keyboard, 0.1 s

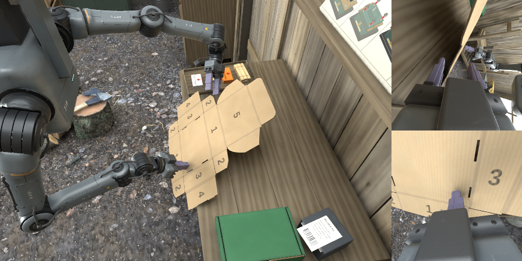R -89 987 650, 70 62 36, 45 1 -89, 0. L 35 852 955, -12 50 -86, -50 -78 -38, 56. Base. Camera 989, -3 76 65, 100 5 0

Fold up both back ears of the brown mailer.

L> a3 f7 s13
